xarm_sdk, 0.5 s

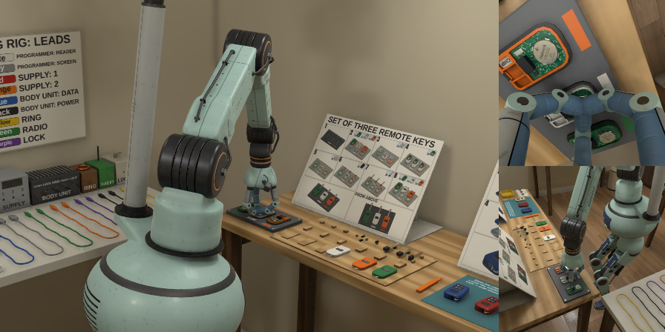R 339 434 14, 1 1 -100, -74 67 0, 0, tips 0 -5 131, 6 4 131, -5 4 131. Base. Camera -509 -1327 770, 40 87 -30, 91 -41 2
arm.set_servo_cartesian([338.7, 434.4, 13.6, 179.8, 0.7, -132.1])
arm.set_gripper_position(0)
arm.move_thumb(0.0, -4.8, 131.1)
arm.move_index(6.3, 3.7, 131.0)
arm.move_middle(-4.9, 4.2, 131.4)
base.move(0.0, 0.0, 0.0)

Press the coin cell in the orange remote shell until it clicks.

arm.set_servo_cartesian([352.6, 389.0, 27.7, 179.8, 0.2, -132.1])
arm.set_gripper_position(82)
arm.move_thumb(0.0, 11.2, 119.7)
arm.move_index(-13.8, -8.3, 112.6)
arm.move_middle(16.1, -8.9, 112.0)
base.move(0.0, -0.1, 0.0)
